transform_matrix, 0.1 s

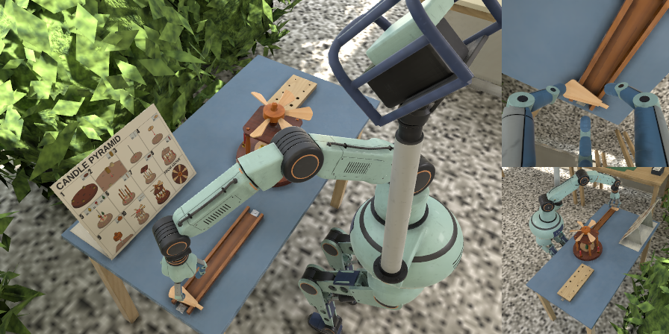R 352 522 77, 1 -3 -100, -100 1 -1, 66, tips 0 -41 146, 35 20 147, -35 21 146. Base. Camera -83 868 1186, 35 -55 -76, -84 -54 1
matrix: -0.015 -1.000 0.010 0.352 -1.000 0.014 -0.027 0.522 0.027 -0.011 -1.000 0.077; gripper: 0.066; thumb: 0.000 -0.041 0.146; index: 0.035 0.020 0.147; middle: -0.035 0.021 0.146
base: 0.000 0.000 0.000

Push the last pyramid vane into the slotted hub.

matrix: -0.003 -1.000 0.002 0.363 -1.000 0.003 -0.004 0.540 0.004 -0.002 -1.000 0.057; thumb: 0.000 -0.042 0.146
